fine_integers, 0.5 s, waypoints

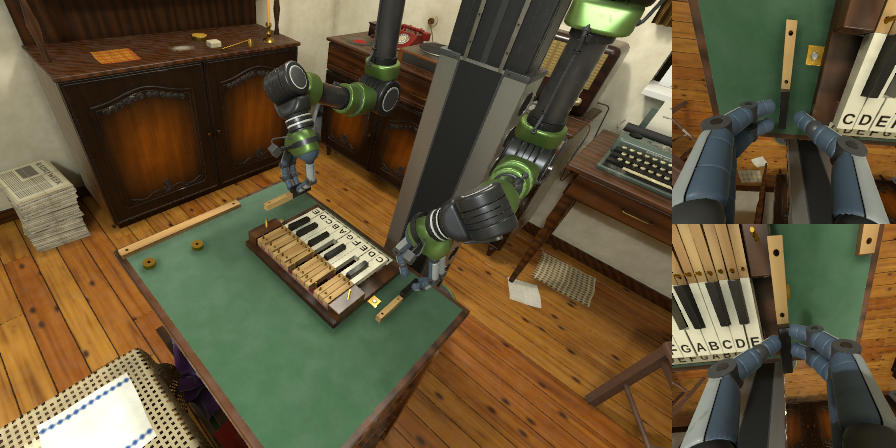R 391 -161 885, 6 -3 -100, -1 -100 3, 6, tips 0 -11 144, 12 13 146, -12 13 146. L 375 190 849, 0 0 -100, 0 -100 0, 20, tips 0 19 146, 12 -18 147, -12 -18 147. Base. Camera 869 364 1397, -58 -47 -66, -70 71 11
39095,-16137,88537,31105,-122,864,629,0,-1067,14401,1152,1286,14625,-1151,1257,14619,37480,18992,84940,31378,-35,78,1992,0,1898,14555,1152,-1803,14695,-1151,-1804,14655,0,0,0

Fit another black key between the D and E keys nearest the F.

43529,2109,88819,30655,-196,867,0,0,1671,12759,1152,-1029,13463,-1151,-1179,13450,37367,19075,83992,31427,-34,39,1982,0,1901,14556,1151,-1745,14696,-1152,-1790,14649,-1,2,-1
